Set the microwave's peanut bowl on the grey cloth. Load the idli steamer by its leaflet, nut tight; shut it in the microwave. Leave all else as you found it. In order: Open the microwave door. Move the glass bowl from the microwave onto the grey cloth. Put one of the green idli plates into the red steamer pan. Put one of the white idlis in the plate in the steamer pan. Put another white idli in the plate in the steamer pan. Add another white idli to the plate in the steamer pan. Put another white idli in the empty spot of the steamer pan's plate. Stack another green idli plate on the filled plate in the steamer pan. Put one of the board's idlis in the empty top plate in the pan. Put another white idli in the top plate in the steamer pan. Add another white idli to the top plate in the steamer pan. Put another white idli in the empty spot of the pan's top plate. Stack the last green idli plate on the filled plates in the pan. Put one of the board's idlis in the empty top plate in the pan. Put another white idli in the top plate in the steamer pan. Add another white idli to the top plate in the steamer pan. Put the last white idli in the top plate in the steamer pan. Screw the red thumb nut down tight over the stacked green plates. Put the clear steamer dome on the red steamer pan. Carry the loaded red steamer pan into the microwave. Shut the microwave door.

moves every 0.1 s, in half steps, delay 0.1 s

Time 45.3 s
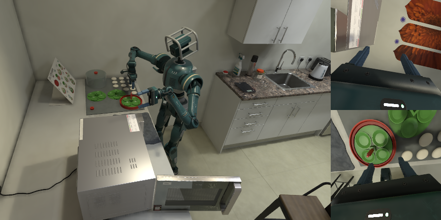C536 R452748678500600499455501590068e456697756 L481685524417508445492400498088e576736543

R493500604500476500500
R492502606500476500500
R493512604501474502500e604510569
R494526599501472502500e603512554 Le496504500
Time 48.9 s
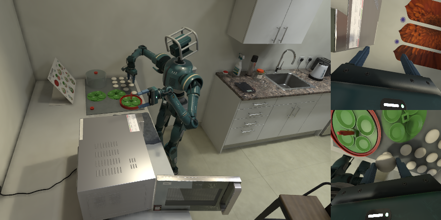C536 R449747687500600500421500561054e461697761 L481685523417508445491400498088e575737543

R498498391500488500500e418486399
R498500389498488501500e429486395
R498502389498486501500e441484392
R500506390500486500500e450492389
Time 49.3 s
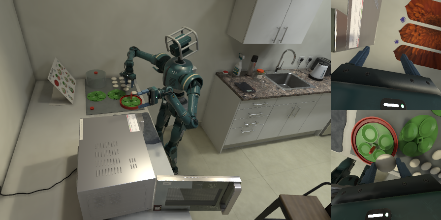C536 R448747664501600500415500553054e445694738 L481685523417508445492400498088e575737543

R499512397501486502500
R500544423498490501500
R500580455
R500602483498498501500
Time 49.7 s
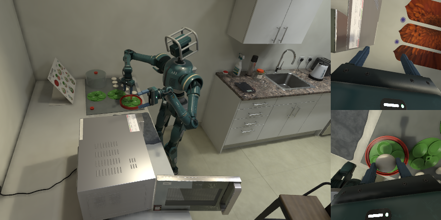C536 R447753647500600501412500547054e439695723 L481685523417508445492400498088e575737543

R499602498
R501564502
R501524502
hold
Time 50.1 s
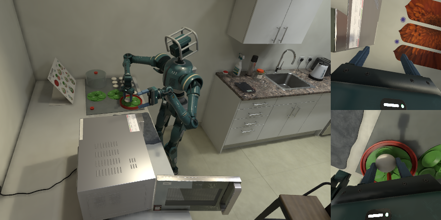C536 R447770646500600500412500547054e439704720 L480685523417508445491400498088e575737543

hold
hold
R501520502
R503542501e500514496
R503542501e500514496
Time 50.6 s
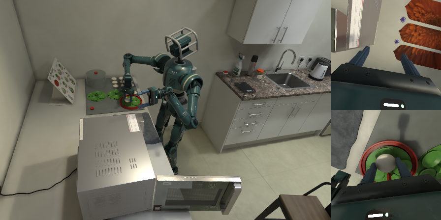C536 R447771646500600500412500547054e439704720 L481685523417508445492400498088e575737543

R502526499500500500510e500510496
R502512499e499500498
Re499496498
R500500500
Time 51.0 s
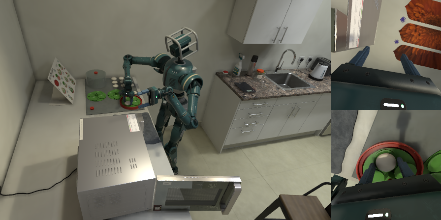C536 R448778646500600500412500547064e439706719 L481685523417508445491400498088e575737543

R500492500
R498454501
R497412499
R499394503
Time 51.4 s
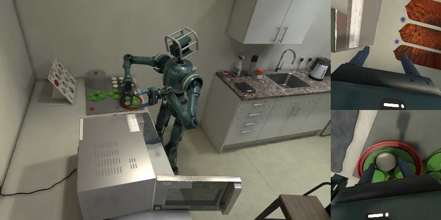C536 R448774646500600500412500547064e439705719 L480685523417508445491400498088e575737543

R499398513500500500503
R493430548
R490464583502498499500
R487488604
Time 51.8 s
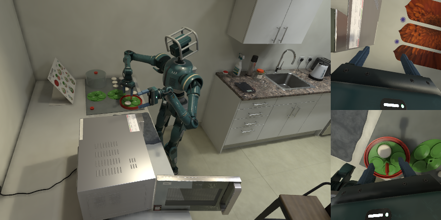C536 R447754651500600500412500547067e440697725 L481685523417508445492400498088e575737543

R489496609499498498500
R493500610
R502500609500498500500
R517500605
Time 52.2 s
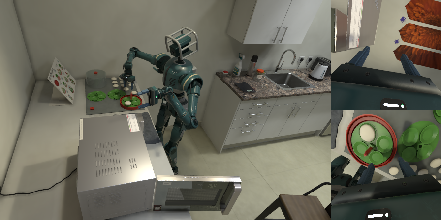C536 R445752673500600499411501545067e451697748 L481685523417508445492400498088e575737543

R533506601502498499500
R542528587502498499500
R542554569
R529580542500498500500
